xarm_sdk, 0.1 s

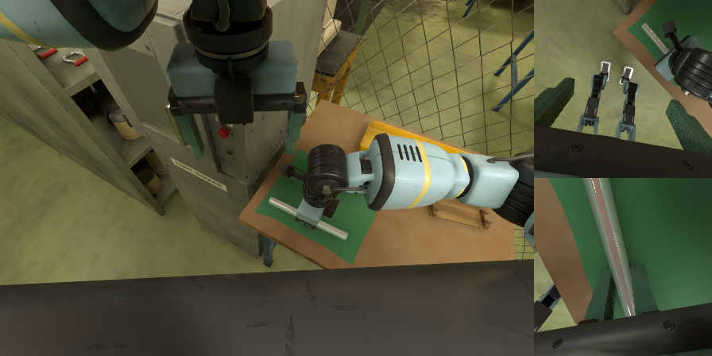R 393 -122 13, 0 -1 -100, 85 -52 0, 20. L 365 17 326, 0 0 -100, 0 -100 0, 110. Base. Camera 157 -3 555, 56 -3 -83, -5 -100 0
right.set_servo_cartesian([393.3, -121.9, 13.2, 180.0, 0.4, 58.4])
right.set_gripper_position(153)
left.set_servo_cartesian([364.8, 17.1, 326.3, 179.9, 0.1, 0.1])
left.set_gripper_position(850)
base.move(0.0, 0.0, 0.0)

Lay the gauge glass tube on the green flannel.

right.set_servo_cartesian([393.4, -121.8, 13.1, 180.0, 0.4, 58.4])
right.set_gripper_position(269)
left.set_servo_cartesian([364.9, 17.1, 326.3, 179.9, 0.1, 0.1])
